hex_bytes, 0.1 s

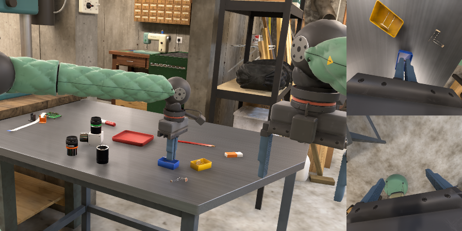R 220 230 501, 0 100 0, 82 0 -57, 110. L 20 402 1002, -1 100 0, -50 0 -87, 4. Camera 1260, 2 26 97, 100 -7 0

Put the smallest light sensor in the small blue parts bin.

800800800800800800000806800822800800800F0F
